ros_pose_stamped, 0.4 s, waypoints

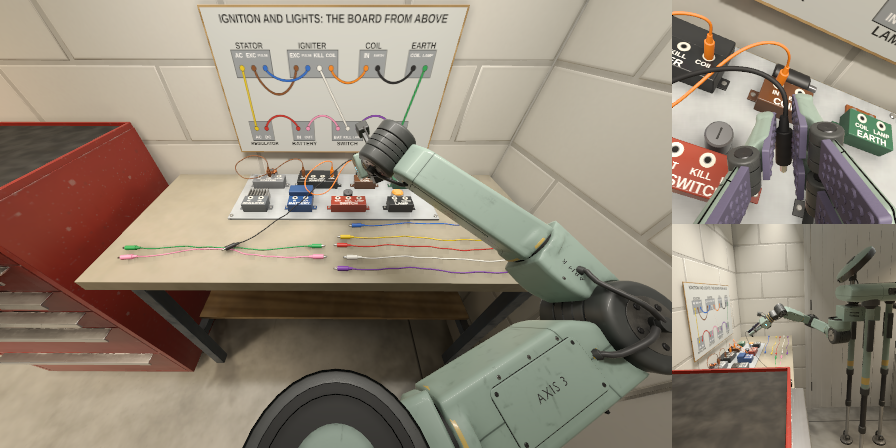R 788 -84 139, 82 -1 -58, 21 -93 31, 10. Base. Head 0 43. Camera 239 0 441, 73 0 -68, 0 -100 0
pose: {position: {x: 0.7882, y: -0.0836, z: 0.1392}, orientation: {x: 0.872, y: 0.170, z: 0.450, w: 0.091}}
gripper: {position: 0.0102}
base: {forward: 0.0000, left: 0.0000, turn_left: 0.000}
head: {pan: 0.001, tilt: 0.750}

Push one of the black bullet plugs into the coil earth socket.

pose: {position: {x: 0.8851, y: -0.1092, z: 0.1387}, orientation: {x: 0.813, y: 0.013, z: 0.582, w: 0.014}}
gripper: {position: 0.0000}
base: {forward: 0.0001, left: 0.0000, turn_left: 0.000}
